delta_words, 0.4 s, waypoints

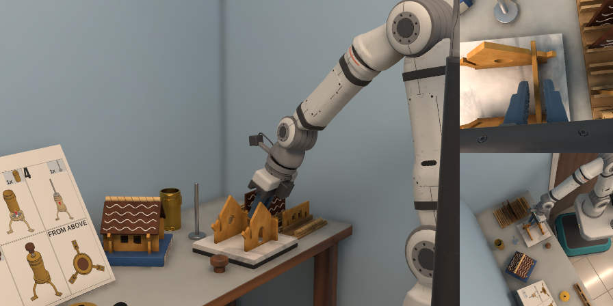R 59 490 1526, -37 88 29, 62 0 79, 17. Camera 568, 0 22 97, 100 1 0

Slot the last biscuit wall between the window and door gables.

R right 18 up 21 away 20 tipaway 1 ccw 13 tipright 9
